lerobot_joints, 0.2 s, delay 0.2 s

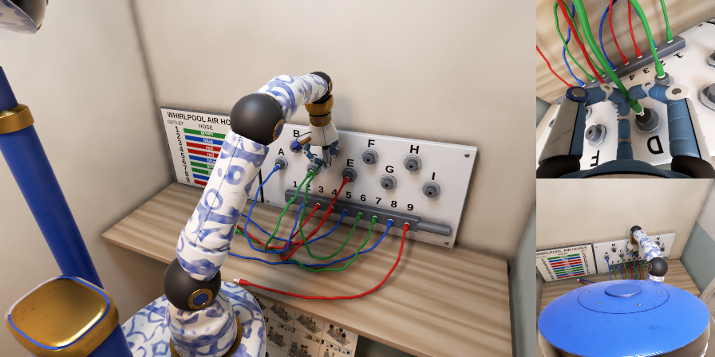R joints 33 27 38 80 -18 68 -28, 594 -62 1149, 19 -1 -98, 81 56 15, 4, tips 0 -8 132, 13 5 133, -7 1 133. Torso joints 580. Base. Camera -284 -413 1655, 73 46 -50, 49 -87 -7
{"j1.pos": 33.2, "j2.pos": 27.4, "j3.pos": 38.3, "j4.pos": 79.8, "j5.pos": -18.4, "j6.pos": 67.9, "j7.pos": -28.5, "grip.pos": 3, "thumb_x.pos": 0.0, "thumb_y.pos": -8.4, "thumb_z.pos": 132.4, "index_x.pos": 12.6, "index_y.pos": 5.4, "index_z.pos": 133.1, "middle_x.pos": -7.4, "middle_y.pos": 1.3, "middle_z.pos": 132.9, "t1.pos": 580.3, "forward.pos": 0.0, "left.pos": 0.0, "turn_left.pos": 0.0}

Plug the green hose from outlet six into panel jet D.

{"j1.pos": 31.1, "j2.pos": 29.5, "j3.pos": 37.6, "j4.pos": 76.6, "j5.pos": -19.8, "j6.pos": 69.3, "j7.pos": -27.3, "grip.pos": 0, "thumb_x.pos": 0.0, "thumb_y.pos": -4.0, "thumb_z.pos": 129.0, "index_x.pos": 2.3, "index_y.pos": 1.5, "index_z.pos": 127.7, "middle_x.pos": 0.8, "middle_y.pos": -0.6, "middle_z.pos": 127.6, "t1.pos": 580.3, "forward.pos": 0.0, "left.pos": 0.0, "turn_left.pos": 0.0}
